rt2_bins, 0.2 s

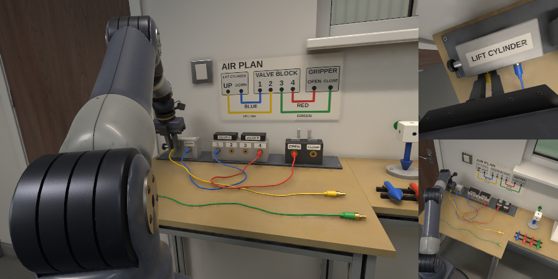R 698 234 52, 24 0 -97, -2 -100 -1, 14. Camera -122 -190 318, 91 31 -25, 31 -95 -6

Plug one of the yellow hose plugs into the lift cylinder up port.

0 128 128 128 128 128 128 189
